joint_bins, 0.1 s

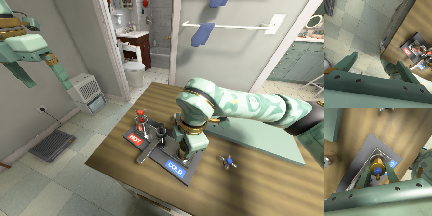R joints 92 23 -77 124 -139 130 124, 364 -56 89, 0 -1 -100, -94 -33 1, 39. L joints 150 64 -115 103 164 -134 87, 436 369 273, 0 0 -100, 0 -100 0, 110. Torso joints 261. Base. Camera 181 7 441, 73 6 -69, 8 -100 0

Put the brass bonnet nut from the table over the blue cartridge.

128 128 128 128 127 129 132 126 128 128 128 128 128 128 128 255 128 128 128 128
